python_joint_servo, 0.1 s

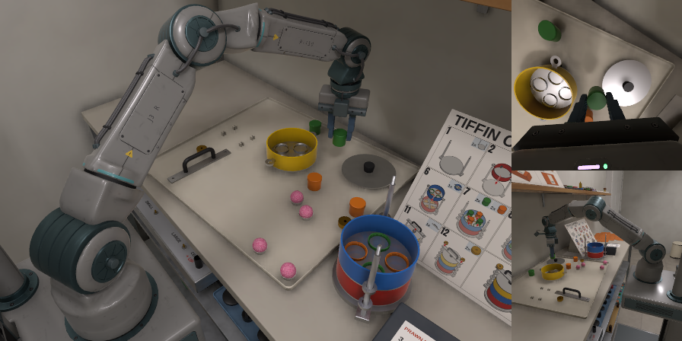R joints -23 51 -38 69 31 69 -47, 693 36 105, 1 1 -100, 53 -85 0, 34. Torso joints 514. Base. Camera 55 -482 668, 45 62 -64, 79 -62 -5
arm.servo_j([-0.406, 0.891, -0.665, 1.208, 0.545, 1.207, -0.824])
arm.gripper.move(0.034)
torso.move(0.514)
base.move(0.000, 0.000, 0.000)

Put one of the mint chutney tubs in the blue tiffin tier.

arm.servo_j([-0.398, 0.770, -0.702, 1.345, 0.504, 1.202, -0.906])
arm.gripper.move(0.032)
